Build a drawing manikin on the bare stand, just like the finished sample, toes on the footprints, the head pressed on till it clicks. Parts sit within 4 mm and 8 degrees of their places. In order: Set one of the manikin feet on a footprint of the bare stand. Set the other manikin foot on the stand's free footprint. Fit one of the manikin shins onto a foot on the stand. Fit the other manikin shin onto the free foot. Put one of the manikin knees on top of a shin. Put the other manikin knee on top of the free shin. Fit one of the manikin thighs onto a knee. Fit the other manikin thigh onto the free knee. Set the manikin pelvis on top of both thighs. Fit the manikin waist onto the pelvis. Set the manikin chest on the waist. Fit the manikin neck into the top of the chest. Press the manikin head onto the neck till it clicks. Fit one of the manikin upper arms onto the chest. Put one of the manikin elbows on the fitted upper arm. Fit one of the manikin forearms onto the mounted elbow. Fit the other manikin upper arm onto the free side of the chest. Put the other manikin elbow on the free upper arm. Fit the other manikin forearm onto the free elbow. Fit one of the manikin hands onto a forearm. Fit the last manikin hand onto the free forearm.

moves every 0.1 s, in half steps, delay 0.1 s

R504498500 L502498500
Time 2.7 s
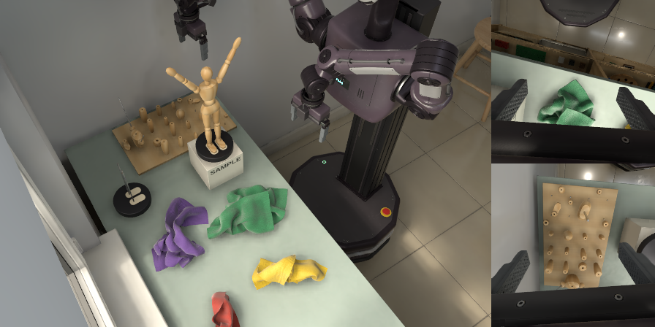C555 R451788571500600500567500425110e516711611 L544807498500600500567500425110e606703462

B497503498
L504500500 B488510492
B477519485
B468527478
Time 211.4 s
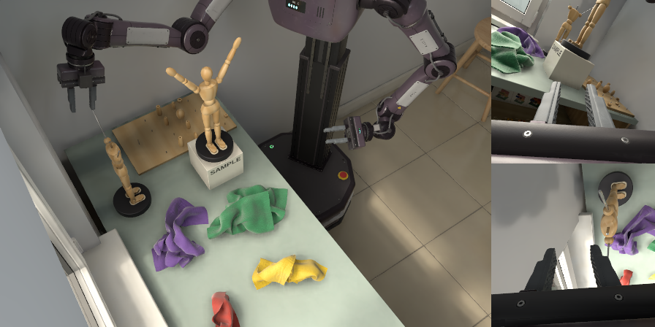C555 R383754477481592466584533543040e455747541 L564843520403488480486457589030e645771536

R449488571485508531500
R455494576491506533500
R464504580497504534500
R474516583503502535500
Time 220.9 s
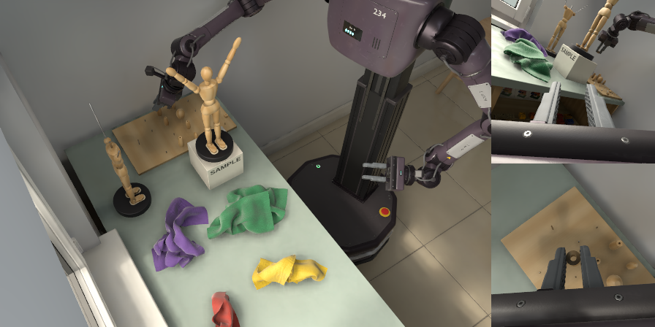C555 R416822537446584507501492600017e499761600 L591843483401488505510457590030e675771478

R482436413495464493500
R481436415495464495500
R481434419494464497500
R483434417493464497500
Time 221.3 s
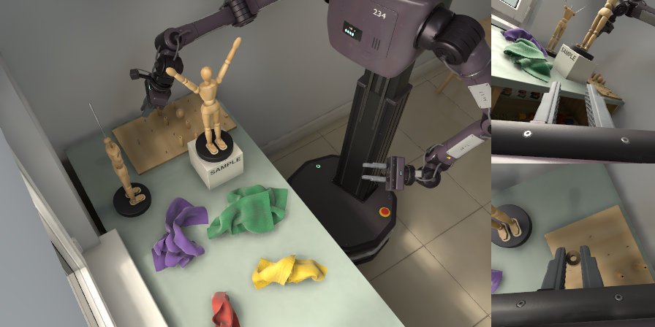C555 R410808518451587490473496596017e492761588 L591843483401488505510457590030e675771478

R483434417494464499500
R482432419494464501500
R483432417493464503500
R482432419493464505500e478468443
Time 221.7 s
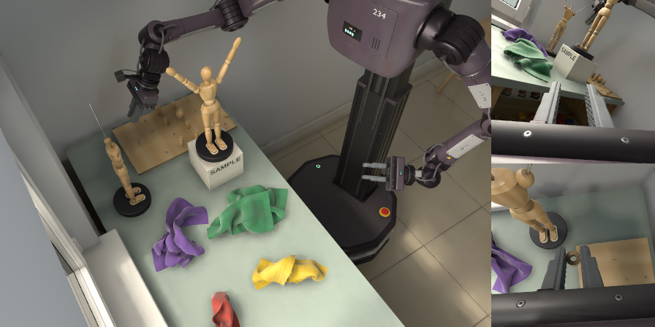C555 R406794499457586473448500585017e485755575 L591843483401488505510457590030e675771478

R484434422493464507500e480466443
R484436424490464508500e479460447
R481442425490466508500e481456448
R479448429490466508500
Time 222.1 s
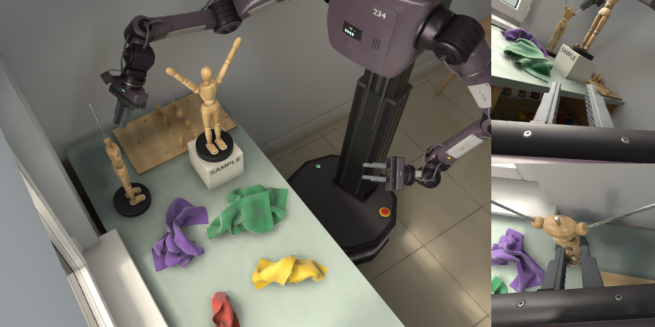C555 R401778479463581455424502565017e479744560 L591843483401488505510457590030e675771478

R477462437490466510500
R477476447488470510500
R482500464490480508500
R491518482493488505500
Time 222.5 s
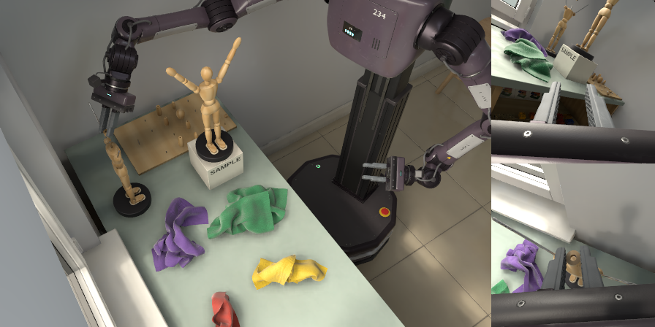C555 R396774467470576442411500546017e477735551 L591843482401488505510457590030e675771478

R497518495
hold
hold
hold
hold
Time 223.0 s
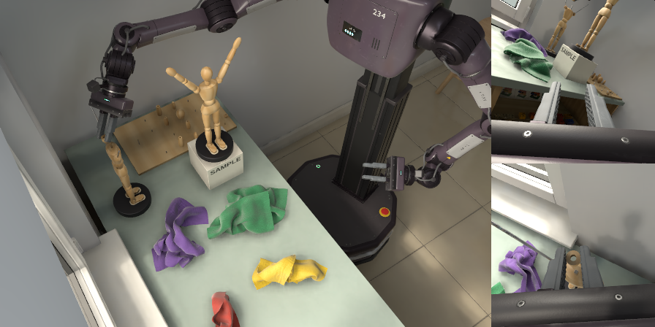C555 R395776466471574440410500544017e477735550 L591843483401488505510457590030e675771478

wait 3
R506500503
R507502507
R506506509
R506506509
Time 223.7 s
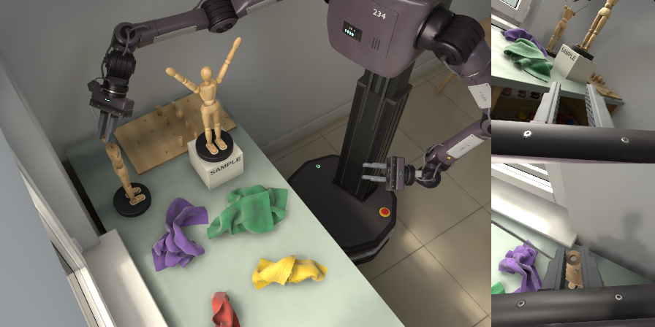C555 R395777467470574440410500545017e477736551 L591843483401488505510457590030e675771478

R505506507
R505506507
R505508507
R505508505
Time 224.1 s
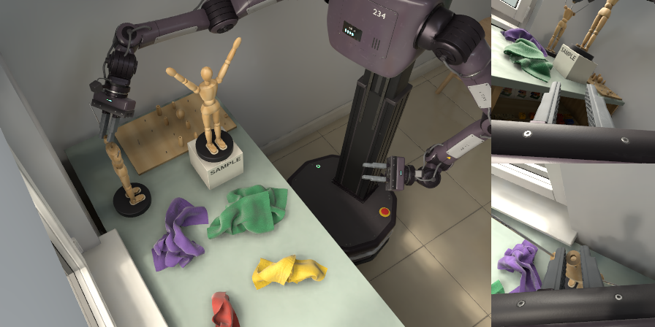C555 R396779468471574440410500544017e478737553 L591843483401488505510457590030e675771478

R505508505500500498500
R506508503
R504508501
R504510503
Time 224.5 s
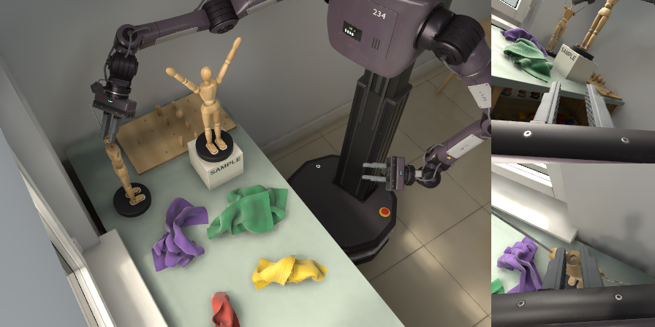C555 R396781469471575440410501544017e478738553 L591843483401488505510457590030e675771478

R504510503
R504508501
R504508501
R504508501
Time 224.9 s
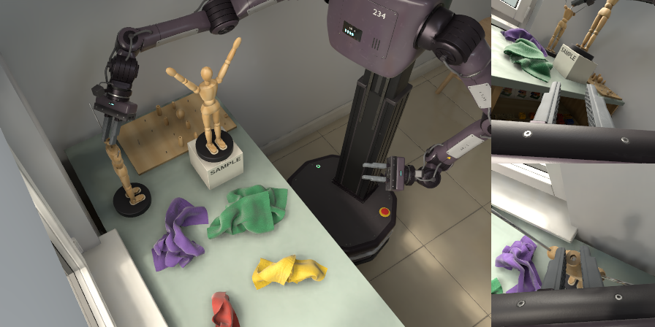C555 R396784469471575440410501544017e478739553 L591843483401488505510457590030e675771478

R504510501
R504508503
R502508502
R502508502
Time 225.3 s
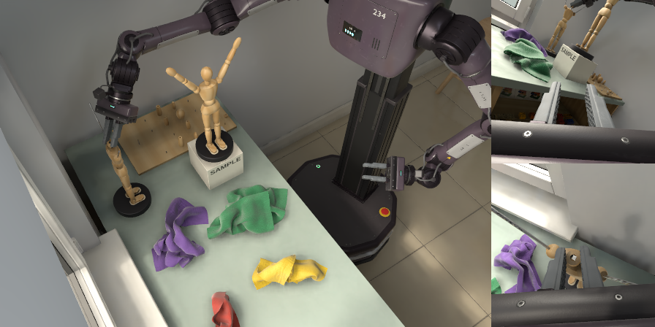C555 R396786469471575440410501544017e478740553 L591843483401488505510457590030e675771478

R504508501
R504508501
R504506501
hold
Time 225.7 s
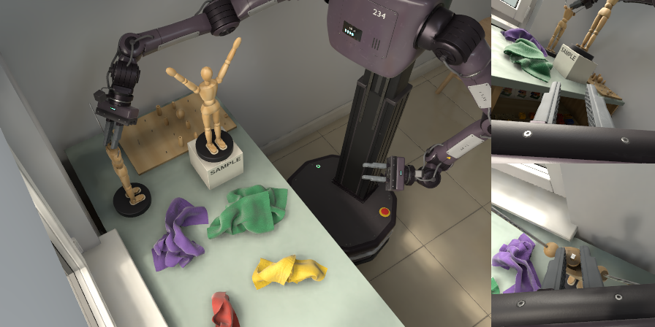C555 R396789469471575440410501544017e479740553 L591843483401488505510457590030e675771478

hold
hold
R504498503500500500510
R504498503500500500507
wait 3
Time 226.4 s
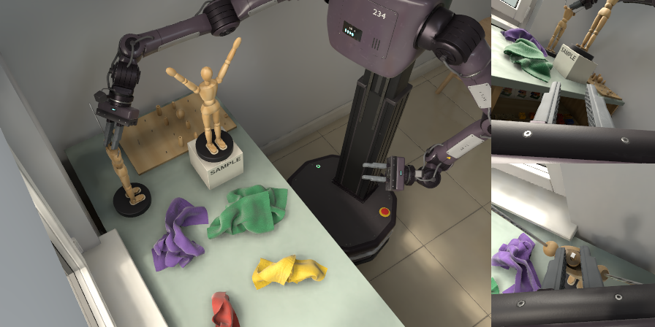C555 R396789469471575440410501544026e479740553 L591843483401488505510457590030e675771478

hold
R504486501
R504464501
R502446500
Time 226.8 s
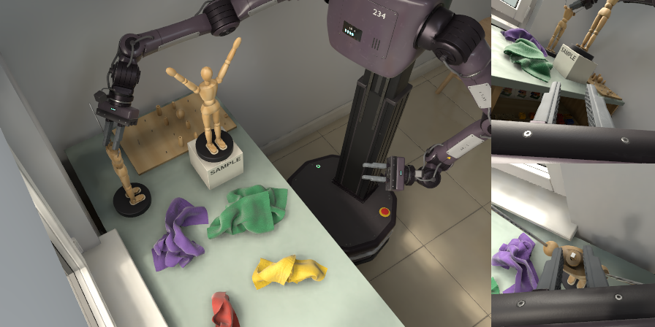C555 R396787469471575440410501544024e478739553 L591843483401488505510457590030e675771478

R502438502
R504450501
R504476501
hold
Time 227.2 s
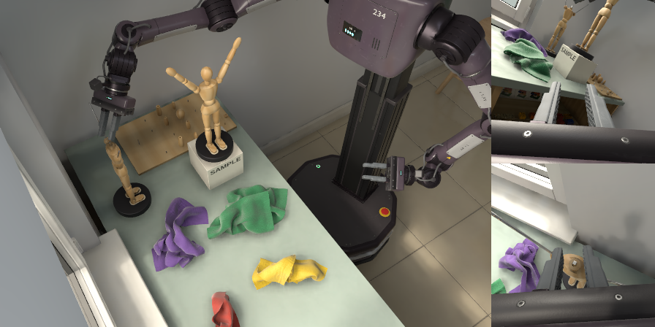C555 R396777469471575440410501544024e477736553 L592843483401488505510457590030e675771478

R504498501
hold
hold
R504494503 L502494500
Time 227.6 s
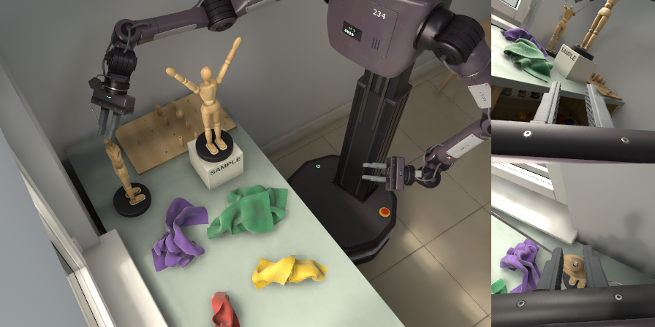C555 R396776469471575440410501544024e477736553 L591843483401488505510457590030e675771478

R504480503e503486493 L502482500e500484498
R504464501e503468493 L502468500e498466500
R504452501e501454494 L504454501e501456496
R504448503e499452496 L504448503e506452491
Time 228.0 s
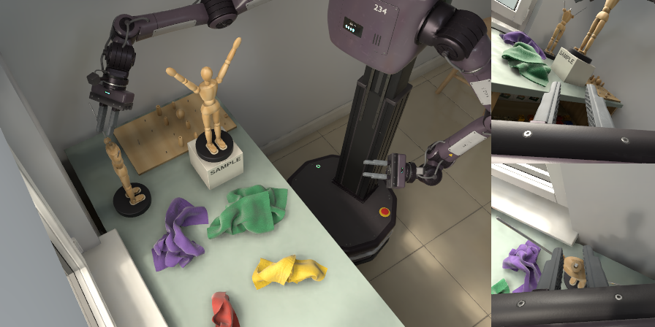C555 R396771469471575440410501544024e477733553 L591837483401488505510457590030e675767478

R504452501e499454496 L502454500e503456494
R504458501e501456496 L500460500e498462500
R504464501e501460496 L500466500e495464503
R504474501e503466496 L502476500e490474510
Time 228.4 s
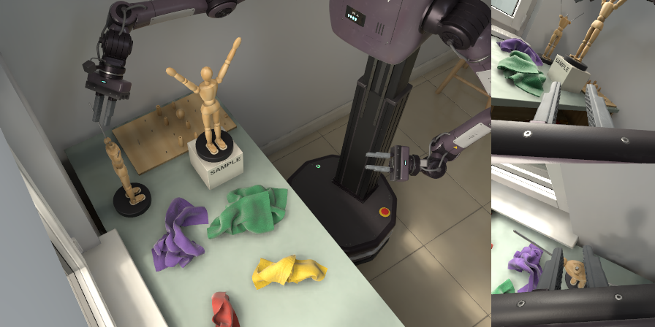C555 R396761469471575440410501544024e477723553 L591827483401488505510457590030e676756477

hold
hold
R502500502
hold
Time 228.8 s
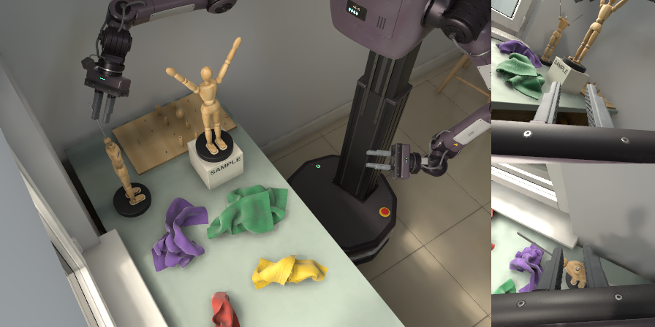C555 R396759469471575440410501544024e477719553 L591825483401488505510457590030e674753478

hold
R506504509502508498519
R510514520503516493500
R513526529504524489500
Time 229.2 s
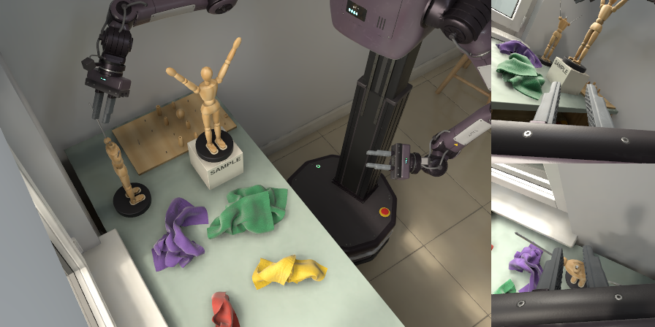C555 R397760470470576442412502548024e478720554 L591825482401488505510457590030e675753478

R514534535505530487500
R515538539503532486500
R516542544503532486500
R517546548503532486500
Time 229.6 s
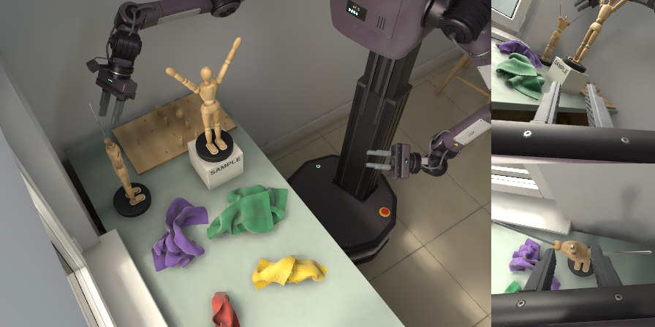C555 R400770479466581453428510569043e480729560 L592825483401488505510457590030e675753478

R519546550501532486500
R521548553501532486500
R521550553501532486500
R520550555501532486500e521532520
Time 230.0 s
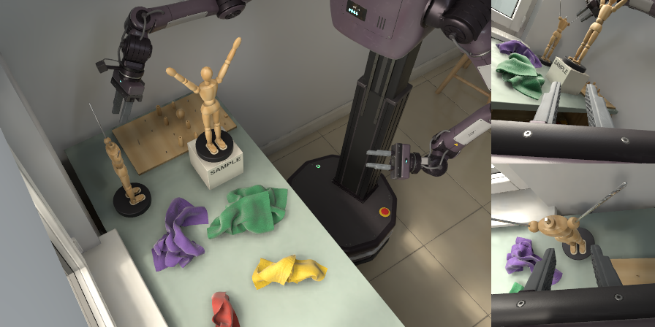C555 R403781491464585462449516585043e484736567 L592825483401488505510457590030e675753478

R522550555501532486500
R524552555501532486500
R522550555501534486500
R524548555501534486500
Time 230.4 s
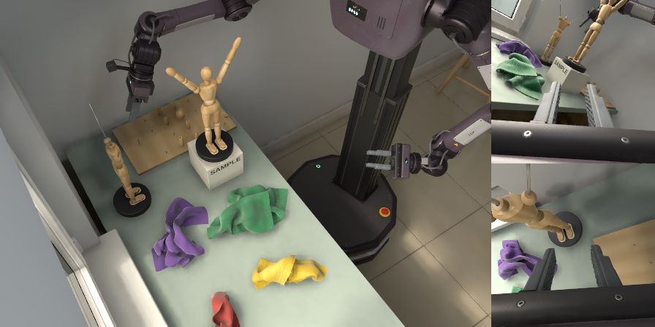C555 R408793503465589471475520595043e489743573 L592825483401488505510457590030e675753478

R524548555500532488500
R526548558502532488500
R526546558502532488500
R526546558502534488500
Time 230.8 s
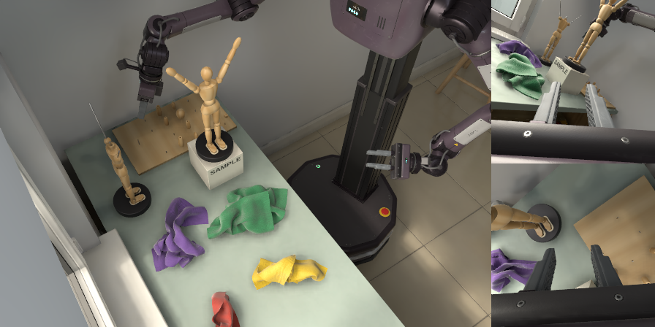C555 R412802514468592479498521598043e493746578 L592825483401488505510457590030e675753478

R526546558502534488500e526522513
R526546558504534491500
R528546558504534491500
R528544558504534491500
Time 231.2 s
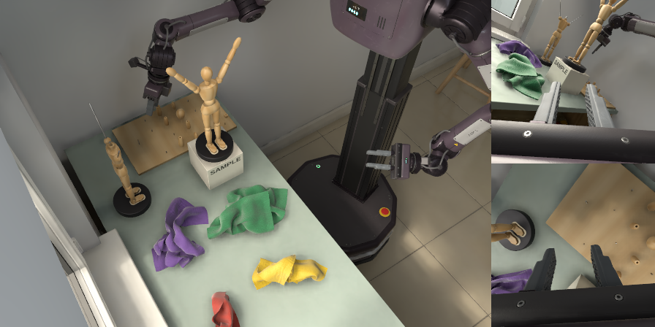C555 R418813527471595489525518595043e499751582 L591825483401488505510457590030e675753478

R527544560503534493500
R527546560505534493500
R527546560505534493500
R527546560505534493500
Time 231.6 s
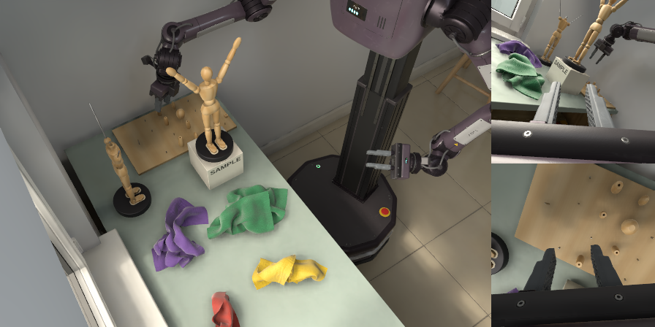C555 R424825542477597501553512584043e505755587 L592825483401488505510457590030e675753478

R525546560505534493500
R526550558505534493500
R526552558505534493500e516510501
R525558553506532491500e511508496
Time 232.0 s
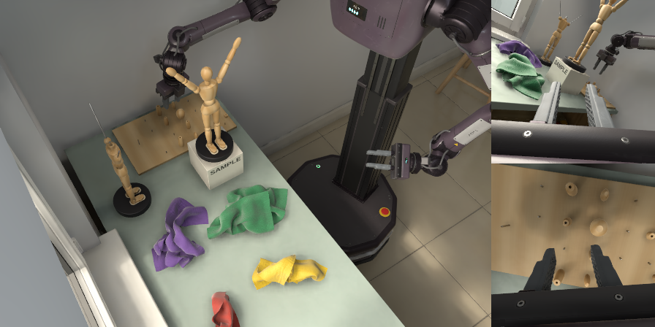C555 R429837555484598510574506567043e509757589 L591825483401488505510457590030e675753478

R522562547505530493500
R515552531505520495500
R509540518503510496500
R503520507500504500500
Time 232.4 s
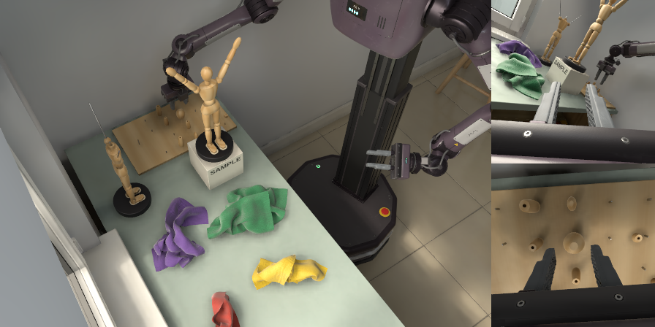C555 R432848562491599515584500554043e509757587 L591825483401488505510457590030e675753478

hold
hold
hold
hold
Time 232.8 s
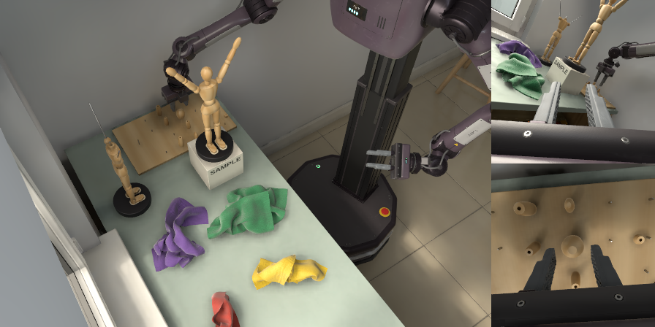C555 R432850563491599514584500554043e508757587 L592825483401488505510457590030e675753478

hold
R500498498
hold
hold
hold
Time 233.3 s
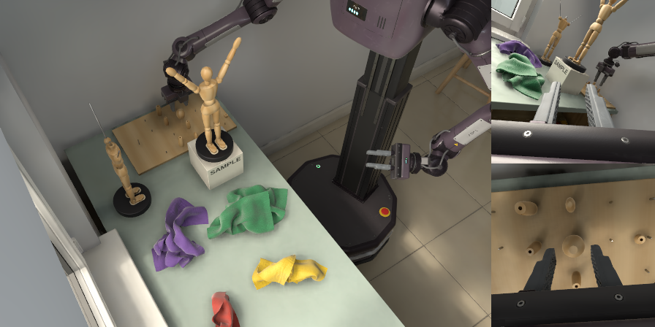C555 R432850562491599515584500554043e508757587 L591825483401488505510457590030e675753478

R502518500500502500500
R502538502
R500540502
R500536500
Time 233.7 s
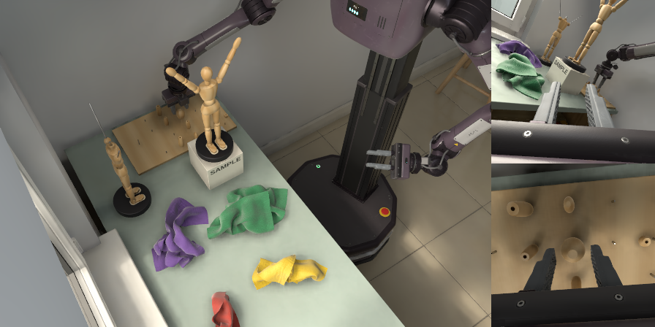C555 R432855563491599515585500553043e507756585 L592825483401488505510457590030e675753478

R502532498
R502526500
R502514502
hold
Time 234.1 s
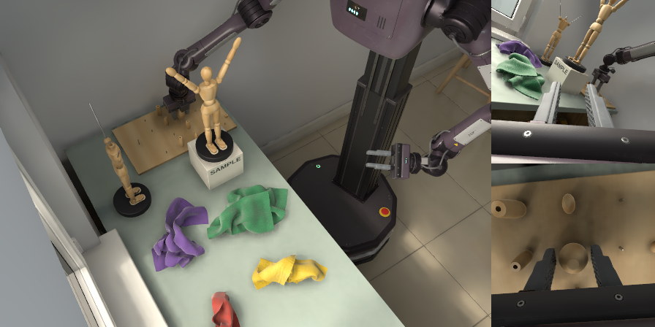C555 R432862562491599515585500553043e504756580 L591825483401488505510457590030e675753478

hold
R502498500500500500480
hold
hold
hold
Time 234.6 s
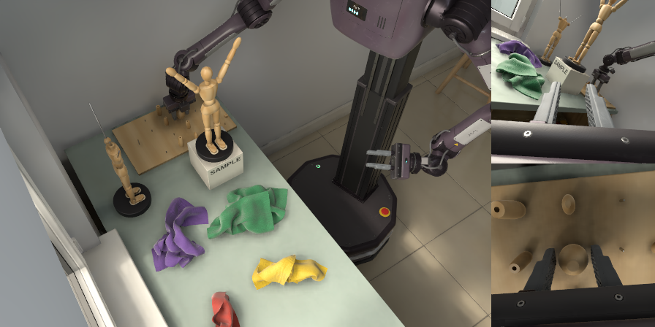C555 R432862563491599515585500553043e503755579 L592825483401488505510457590030e675753478

hold
hold
hold
hold
R502478500
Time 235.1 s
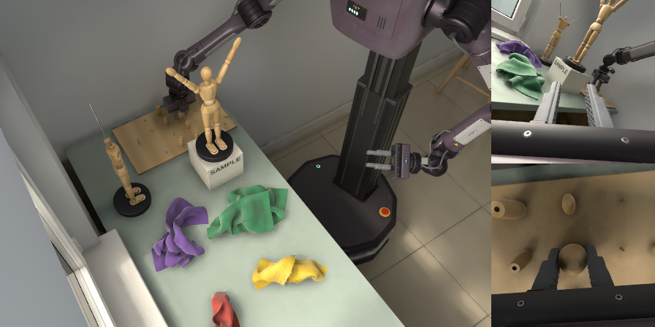C555 R432862563491599515585500553031e503755579 L591825483401488505510457590030e675753478

R502454498
R502428498
R499410494502498498500
R489404482507494497500e502502498
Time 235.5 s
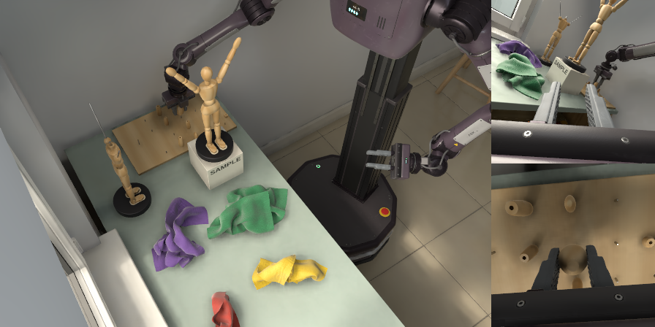C555 R432853562491598515585500553031e507756585 L591825483401488505510457590030e675753478

R478406465509492498500e487500471
R469414449505494497500e474494454
R462420440500500498500
R459426435494510501500
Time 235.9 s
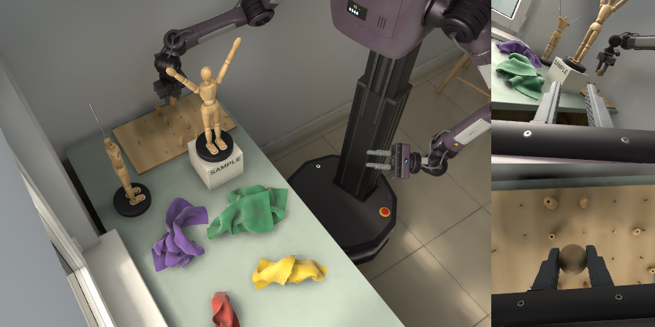C555 R427833555491598518582497557031e505756581 L591825483401488505510457590030e675753478

R460428433489518502500
R465424437489526502500
R470418442491530502500
R479410447496528501500
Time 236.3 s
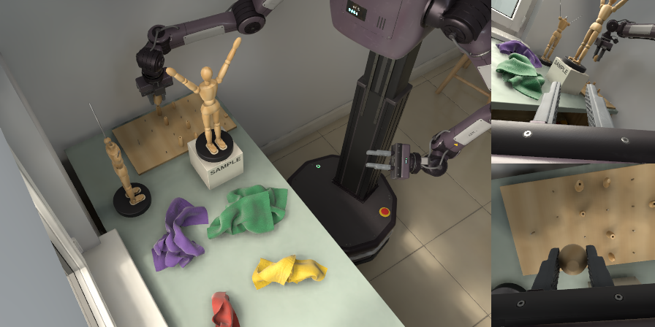C555 R418817541493599513589500546031e498752569 L591825483401488505510457590030e675753478

R486406453502524498500
R490406455505520495500
R490406455505514493500
R488410453505506493500
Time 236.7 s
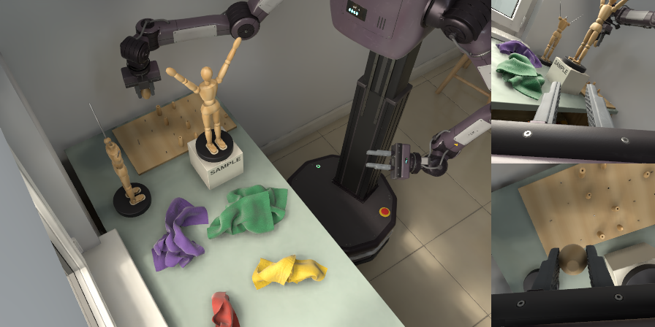C555 R413794528498599515596498527031e492744553 L592825482401488505510457590030e675753478

R487416449503500493500
R487424449501498494500
R487432449501496496500
R489446451
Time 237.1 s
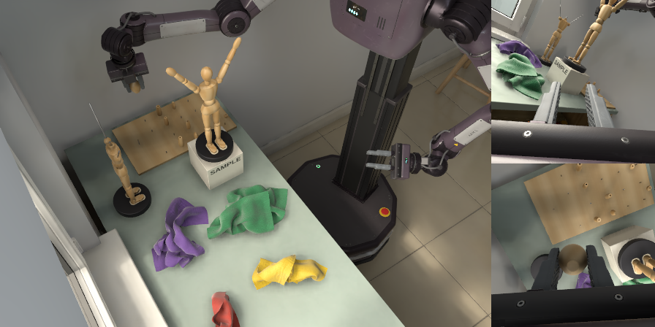C555 R410778518502599517596493526031e486734546 L591825482401488505510457590030e675753478

R492458458500502502500
R496476477
hold
R504498503
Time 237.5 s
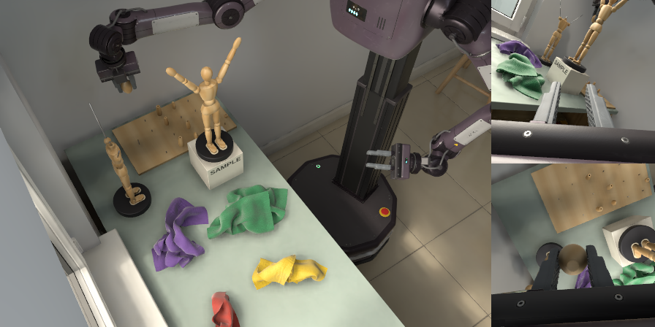C555 R408769509503598517596493526031e482723542 L592825482401488505510457590030e675753478

hold
R504498501
hold
B500497503
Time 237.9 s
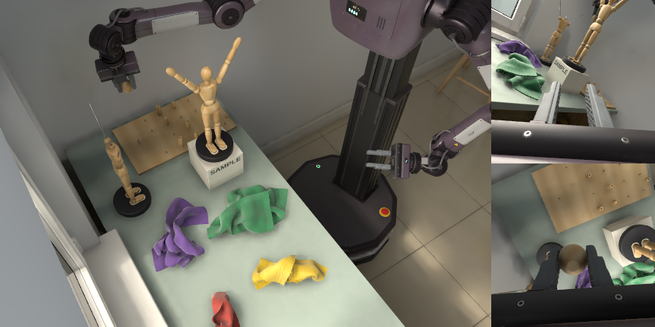C555 R408769509503598517596493526031e482723542 L592825483401488505510457590030e675753478

B498488512
B496477525
B495465538
B494456547
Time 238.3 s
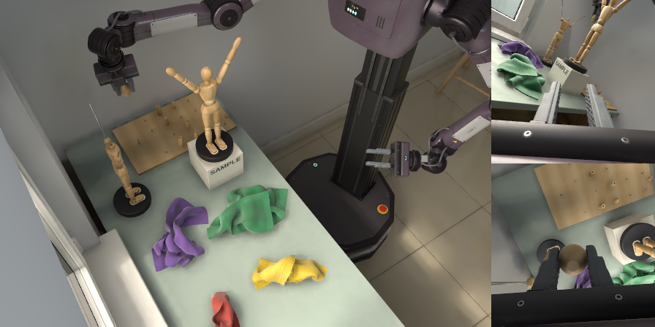C555 R407769504502598518595493530031e479723542 L591825485401488501506457590030e674753485

B493450554
B493446558
B494446559
B494448557
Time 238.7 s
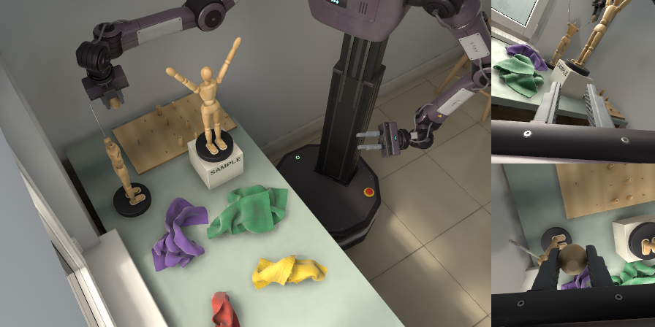C555 R400769492499599517589493545031e467723539 L586825502402488485492457590030e668753514

B494453551
B495461543
B496471532
B497482520
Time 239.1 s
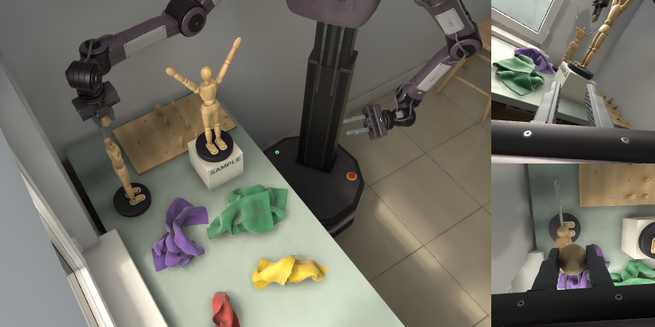C555 R396770475496599517580493560031e453723532 L577825517406489468476457587030e656753545

hold
hold
hold
hold
